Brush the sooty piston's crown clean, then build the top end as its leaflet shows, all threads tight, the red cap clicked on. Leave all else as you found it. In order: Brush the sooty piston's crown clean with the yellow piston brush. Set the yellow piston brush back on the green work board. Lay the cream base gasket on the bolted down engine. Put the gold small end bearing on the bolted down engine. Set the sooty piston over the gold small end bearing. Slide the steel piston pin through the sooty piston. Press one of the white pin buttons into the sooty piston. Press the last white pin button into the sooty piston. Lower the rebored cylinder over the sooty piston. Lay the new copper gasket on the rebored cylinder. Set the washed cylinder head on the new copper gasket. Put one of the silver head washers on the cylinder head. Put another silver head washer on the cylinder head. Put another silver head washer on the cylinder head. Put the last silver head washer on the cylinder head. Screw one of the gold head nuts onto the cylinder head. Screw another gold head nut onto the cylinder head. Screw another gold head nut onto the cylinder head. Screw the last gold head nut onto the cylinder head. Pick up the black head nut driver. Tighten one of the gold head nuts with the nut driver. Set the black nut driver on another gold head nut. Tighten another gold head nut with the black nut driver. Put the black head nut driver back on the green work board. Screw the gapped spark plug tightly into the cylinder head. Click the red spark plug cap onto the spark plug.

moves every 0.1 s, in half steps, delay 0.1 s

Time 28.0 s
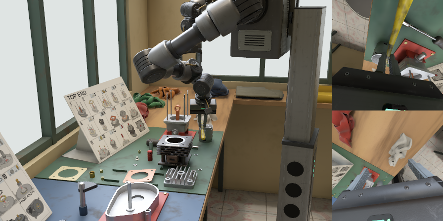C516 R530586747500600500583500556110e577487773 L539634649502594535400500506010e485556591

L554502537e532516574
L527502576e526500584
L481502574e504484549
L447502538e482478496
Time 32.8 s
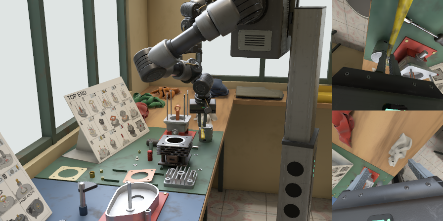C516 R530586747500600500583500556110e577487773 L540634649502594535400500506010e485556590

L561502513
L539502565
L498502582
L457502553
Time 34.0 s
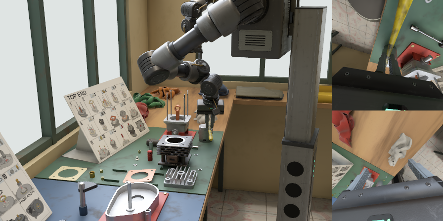C516 R531586747500600500583500556110e577487773 L547634651502594535400500506010e488558595

L449502542e484478500
L438502481e466482444
L456504432e468492416
L500502417e482508429
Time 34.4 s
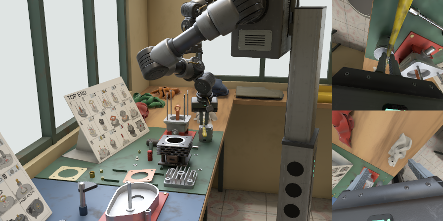C516 R531587747500600500583500556110e577487773 L539634654502594535400500506010e485555594

L539502440e507520477
L559502497e525522541
L551502550e533512582
L511502578e519494577
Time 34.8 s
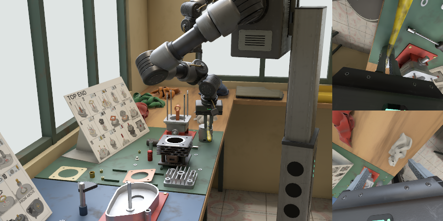C516 R531586747500600501583500556110e577487773 L546634649502594535400500506010e487557592

L470502571e500482538
L441502519e475478477
L440502465e466484432
L469504422e472498416
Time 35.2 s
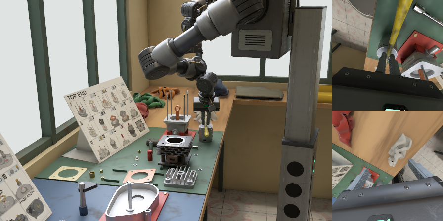C516 R531587748500600500583500556110e577487773 L541633659502594534400500506010e488555602

L512504419e491512439
L549502459e514522500
L562502505e530522554
L547502526e527514564
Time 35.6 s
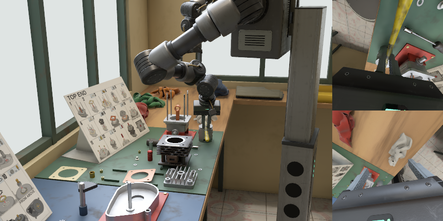C516 R531586747500600501583500556110e577487773 L544634647502594535400500506010e486556590

hold
L502502502
hold
hold
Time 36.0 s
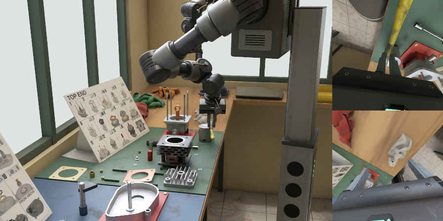C516 R531586747500600500583500556110e577487773 L548634651502594535400500506010e489558599

L490502535
L478502566
L453504557
L439504509
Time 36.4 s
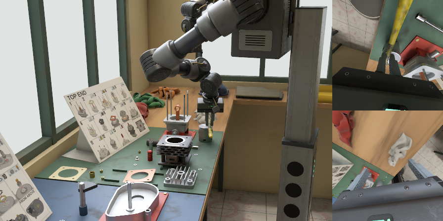C516 R531586747500600500583500556110e577487773 L545633659502594534400500506010e489556602

L449504450e466488426
L480504415e477498423
L525504426e498514464
L556504470e520522520
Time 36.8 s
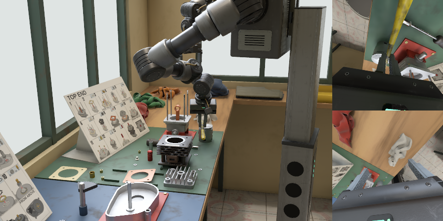C516 R530586747500600500583500556110e577487773 L540634648502594535400500506010e485555590

L557504533e532516574
L532502574e530502588
L485502577e508486553
L450504545e486480502
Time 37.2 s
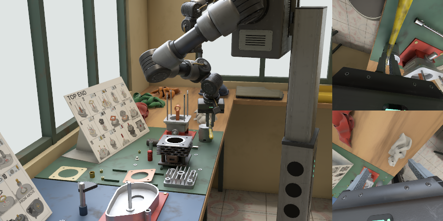C516 R531586747500600500583500556110e577487773 L547634656502594535400500506010e489557600

L440504483e468482446
L456504432e467492418
L500504417e486508434
L539504438e505520478
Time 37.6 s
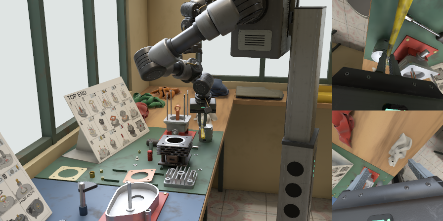C516 R530586747500600500583500556110e577487773 L538634652502594535400500506010e485554594

L559504497
L551502548
L515502576
L474502571
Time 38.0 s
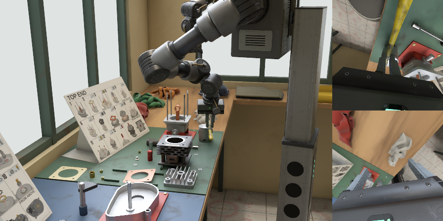C516 R531586747500600500583500556110e577487773 L547634655502594535400500506010e489557601

L443504522
L439504467e465482436
L469504424e471494420
L510504419e491508443
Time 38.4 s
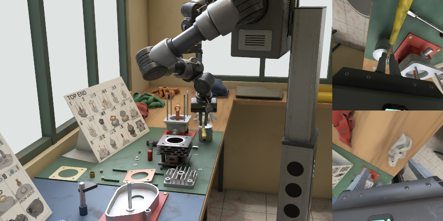C516 R531587747500600500583500556110e577487773 L539634655502594535400500506010e486555597

L549504457e514522500
L561502509e531522558
L541502561e530508586
L502502583e518492573
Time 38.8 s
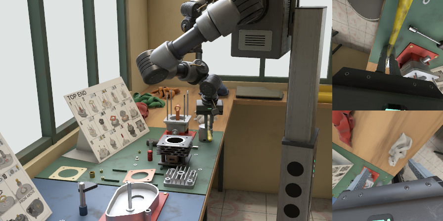C516 R531586747500600501583500556110e577487773 L546634650502594535400500506010e487557594

L459504556e492480519
L439504507e472480464
L450504448e467490424
L480504417e477502419
